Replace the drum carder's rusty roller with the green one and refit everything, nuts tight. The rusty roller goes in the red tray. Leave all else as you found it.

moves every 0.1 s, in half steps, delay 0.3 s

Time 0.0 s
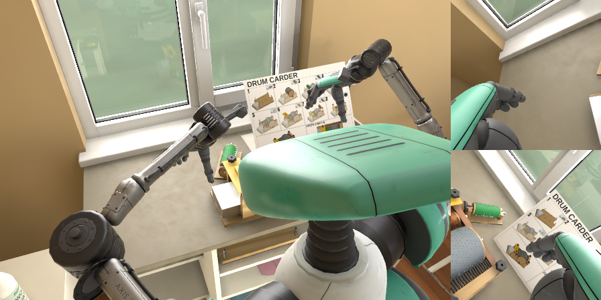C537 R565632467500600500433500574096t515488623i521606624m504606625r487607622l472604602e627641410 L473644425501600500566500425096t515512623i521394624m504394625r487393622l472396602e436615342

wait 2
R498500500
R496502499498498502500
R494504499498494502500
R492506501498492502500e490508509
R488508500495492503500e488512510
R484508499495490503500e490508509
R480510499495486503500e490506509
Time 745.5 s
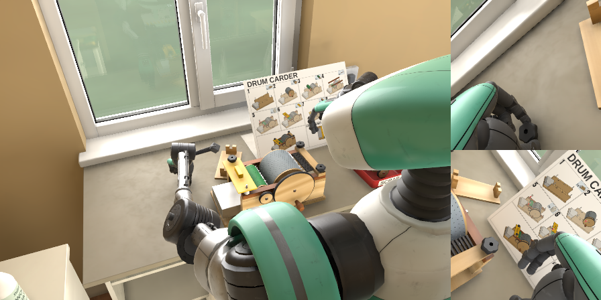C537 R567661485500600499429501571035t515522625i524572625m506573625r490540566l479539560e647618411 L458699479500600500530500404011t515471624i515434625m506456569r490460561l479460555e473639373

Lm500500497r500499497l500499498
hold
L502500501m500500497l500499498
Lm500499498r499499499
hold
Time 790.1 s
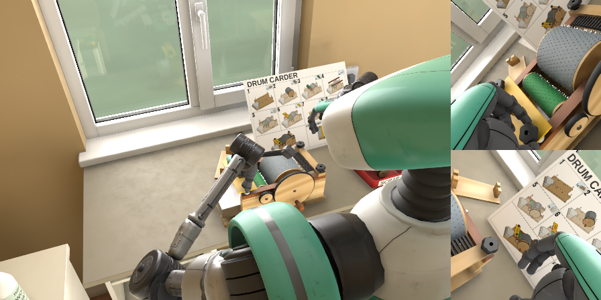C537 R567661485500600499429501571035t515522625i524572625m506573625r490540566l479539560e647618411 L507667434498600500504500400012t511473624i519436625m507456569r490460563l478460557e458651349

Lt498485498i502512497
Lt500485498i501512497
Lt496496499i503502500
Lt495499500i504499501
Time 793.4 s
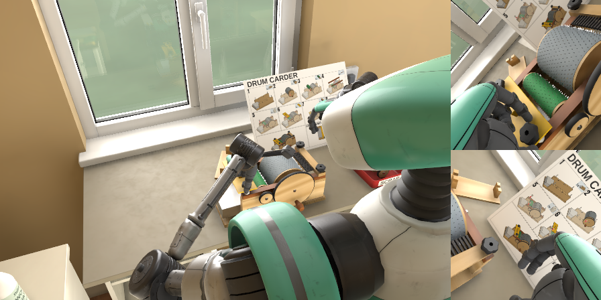C537 R567661485500600499429501571035t515522625i524572625m506573625r490540566l479539560e647618411 L507667434498600500504500400017t514476625i517431625m507456569r490460563l478460557e458651349

Lt498489498
Lt497489498i503510498
Lt496488498i504511497
Lt496487498i505511497
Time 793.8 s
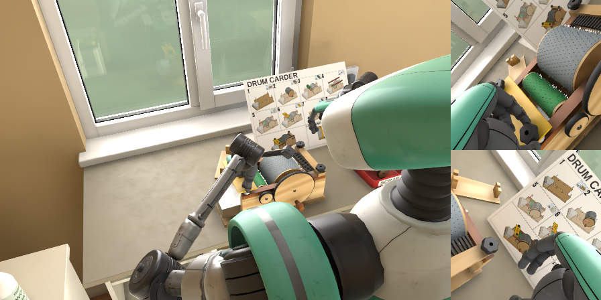C537 R567661485500600499429501571035t515522625i524572625m506573625r490540566l479539560e647618411 L507667434498600500504500400012t514473624i516435625m507456569r490460563l478460557e458651349

Lt496486498i505512497
Lt497486498i503512497
Lt499485498i502512497
Li500512497
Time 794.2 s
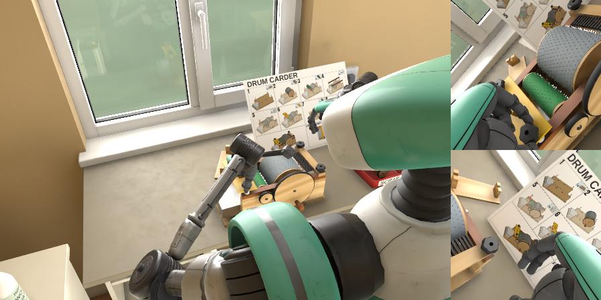C537 R567661485500600499429501571035t515522625i524572625m506573625r490540566l479539560e647618411 L507667434498600500504500400010t508472625i522437625m507456569r490460563l478460557e458651349

Lt497497499i504501500
Lt496500500i505498501
Lt496501500i504497500
Lt500503500i500495500
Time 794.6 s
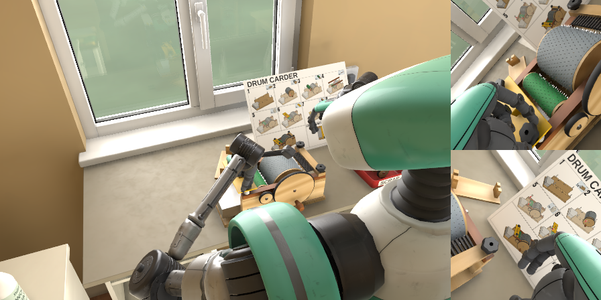C537 R567661485500600499429501571035t515522625i524572625m506573625r490540566l479539560e647618411 L507667434498600500504500400004t501468625i529442625m507456569r490460563l478460557e458651349

Lt508507500i493492500
Lt514508500i487492500
Lt515506500i486494500
Lt510500499i491500499
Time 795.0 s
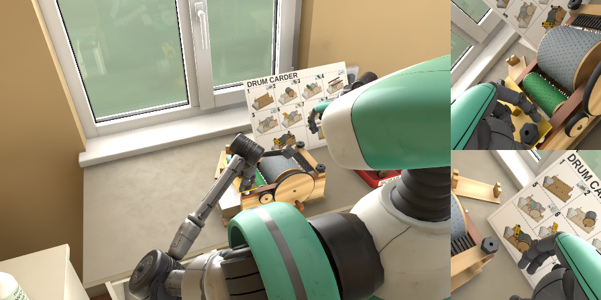C537 R567661485500600499429501571035t515522625i524572625m506573625r490540566l479539560e647618411 L507667434498600500504500400008t499470625i531437625m507456569r490460563l478460557e458651349

Lt504493499i496507499
Lt502488498i500512498
Lt498488498i501512498
Li502511498
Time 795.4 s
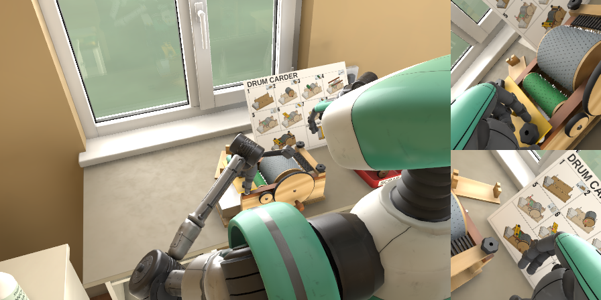C537 R567661485500600499429501571035t515522625i524572625m506573625r490540566l479539560e647618411 L507667434498600500504500400016t515475624i516431625m507456569r490460563l478460557e458651349

Li503511498
Lt497489497i504511497
Lt496488498i504511497
Lt495487498i504512497
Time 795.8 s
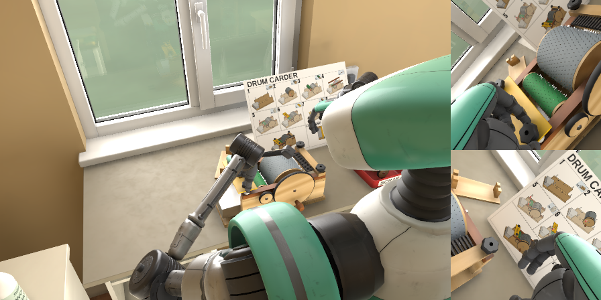C537 R567661485500600499429501571035t515522625i524572625m506573625r490540566l479539560e647618411 L507667434498600500504500400012t514473624i516435625m507456569r490460563l478460557e458651349

Lt497486498i504512497
Lt498485498i503512497
Lt500485498i501512497
Lt496496500i503502500
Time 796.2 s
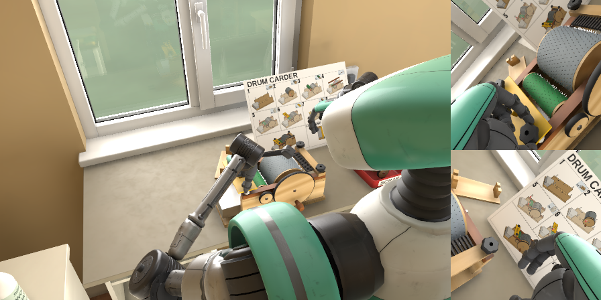C537 R567661485500600499429501571035t515522625i524572625m506573625r490540566l479539560e647618411 L507667434498600500504500400009t506471625i524438625m507456569r490460563l478460557e458651349

Lt496499500i504499500
Lt496501500i505497500
Lt499502500i502496500
Lt505506500i496494500
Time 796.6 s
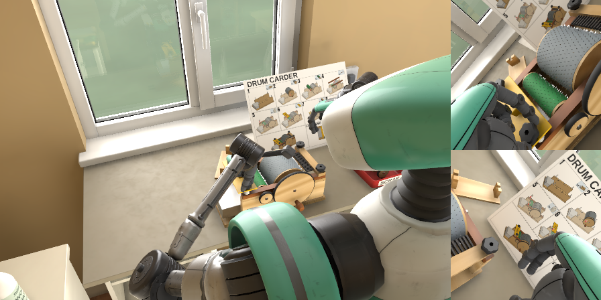C537 R567661485500600499429501571035t515522625i524572625m506573625r490540566l479539560e647618411 L507667434498600500504500400005t499468625i529441625m507456569r490460563l478460557e458651349

Lt512508500i489492500
Lt515507499i486494500
Lt512503499i489498500
Lt506496499i494504499
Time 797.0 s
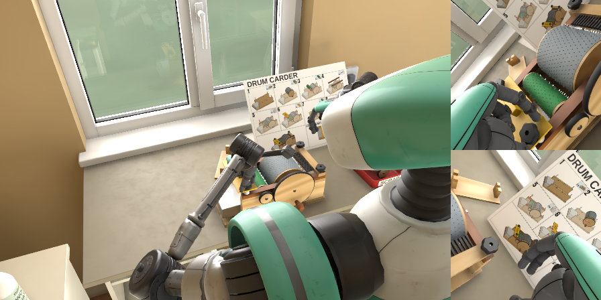C537 R567661485500600499429501571035t515522625i524572625m506573625r490540566l479539560e647618411 L507667434498600500504500400013t504473625i527434625m507456569r490460563l478460557e458651349

Lt502490499i498510499
Lt501487498i500512498
Lt498489498i501511498
Li503511498
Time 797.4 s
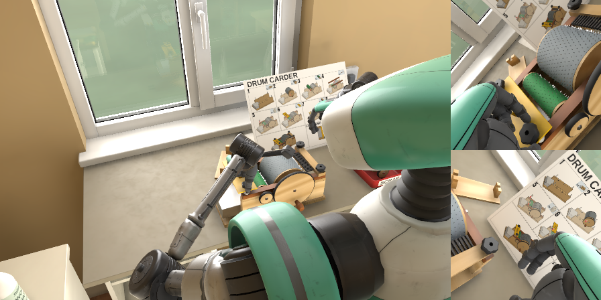C537 R567661485500600499429501571035t515522625i524572625m506573625r490540566l479539560e647618411 L507667434498600500504500400015t515474624i516433625m507456569r490460563l478460557e458651349

Lt497489498i504511497
Lt496488498i505511497
Lt496487498i505511497
Lt496486498i504512497
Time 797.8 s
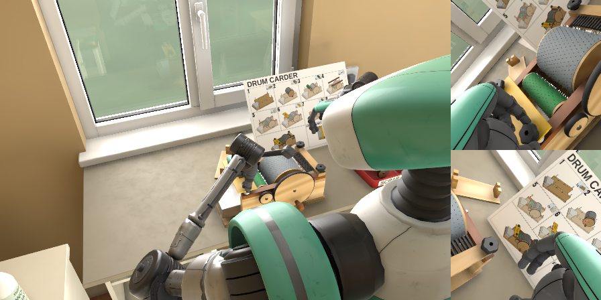C537 R567661485500600499429501571035t515522625i524572625m506573625r490540566l479539560e647618411 L507667434498600500504500400012t513473625i517436626m507456569r490460563l478460557e458651349

Lt497485498i503512497
Lt498485498i501512497
Li499512497
Lt496497499i503501500
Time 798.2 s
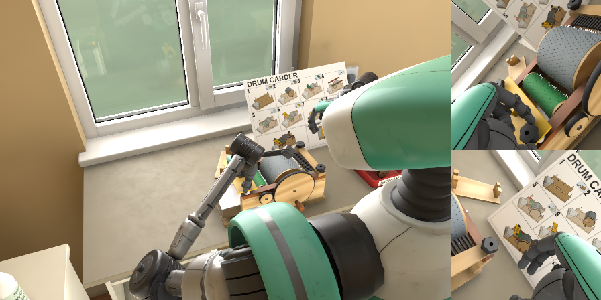C537 R567661485500600499429501571035t515522625i524572625m506573625r490540566l479539560e647618411 L507667434498600500504500400009t506471625i524438625m507456569r490460563l478460557e458651349

Lt495500499i505498500
Lt495501500i504496500
Lt501504500i499494500
Lt509507500i492492500
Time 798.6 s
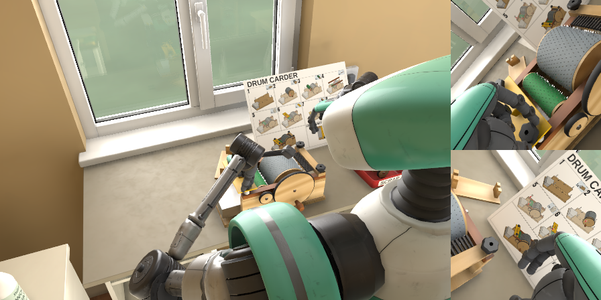C537 R567661485500600499429500571035t515522625i524572625m506573625r490540566l479539560e647618411 L507667434498600500504500400005t500468624i530441625m507456569r490460563l478460557e458651349

Lt515507500i486493500
Lt514506500i487495500
Lt509499499i492502499
Lt504492499i497508499
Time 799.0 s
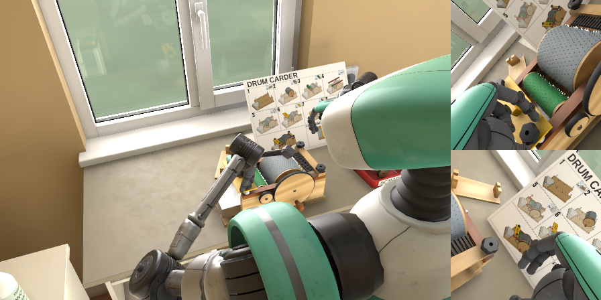C537 R567661485500600499429501571035t515522625i524572625m506573625r490540566l479539560e647618411 L507667434498600500504500400013t504473625i526433625m507456569r490460563l478460557e458651349

Lt501488498i500513498
Lt498489498i501511498
Li502510498
Lt498489498i503510498
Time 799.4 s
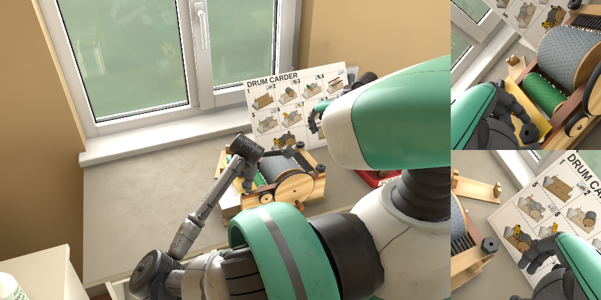C537 R567661485500600499429501571035t515522625i524572625m506573625r490540566l479539560e647618411 L507667434498600500504500400013t515473624i515435625m507456569r490460563l478460557e458651349

Li503510497
Lt497489497i503511497
Lt497488497i504511497
Lt497488497
